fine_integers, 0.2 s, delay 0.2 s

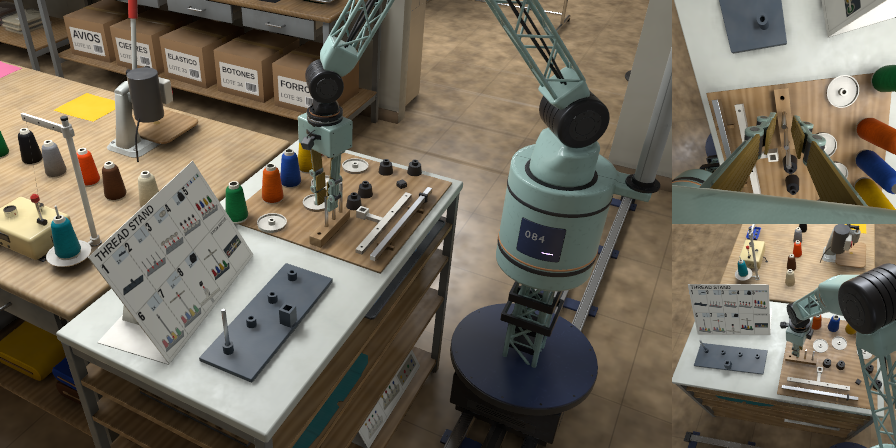R 438 -522 126, 0 0 -100, -26 -97 0, 32. Camera 1783 256 1155, -71 -40 -58, -48 88 0
43755,-52160,12650,-31124,4102,61,3164

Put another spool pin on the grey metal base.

43750,-52157,12107,-31173,4081,7,3226
